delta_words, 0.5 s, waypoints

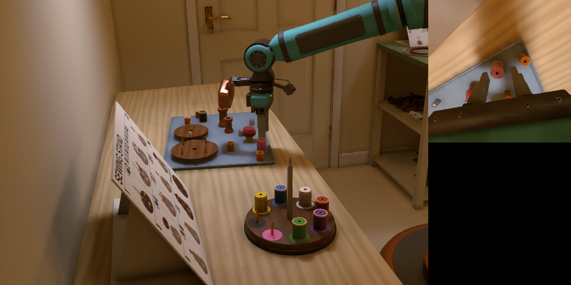R 114 520 1302, 1 100 -1, -27 -1 -96, 42. Camera 601, -2 39 92, 100 6 0

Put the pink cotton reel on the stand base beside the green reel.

R left 8 down 8 away 10 tipaway 1
